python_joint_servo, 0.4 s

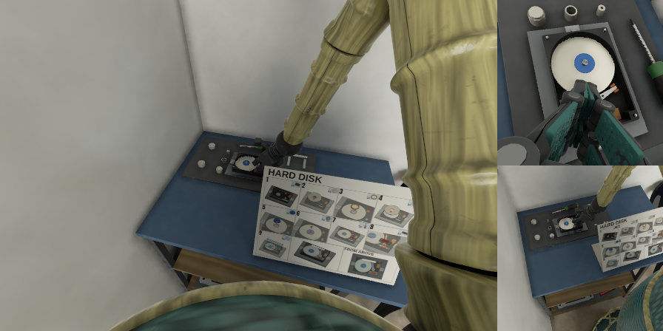R joints 131 6 6 117 133 -17 7, 739 -134 67, 43 33 -84, 61 -79 1, 0. Torso joints 672. Base. Head -8 46. Camera 129 -11 702, 69 -9 -72, -13 -99 0
arm.servo_j([2.286, 0.113, 0.103, 2.040, 2.329, -0.290, 0.123])
arm.gripper.move(0.000)
torso.move(0.672)
base.move(0.000, 0.000, 0.000)
head.move(-0.134, 0.800)

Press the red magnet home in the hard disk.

arm.servo_j([2.265, 0.110, 0.103, 2.030, 2.336, -0.298, 0.116])
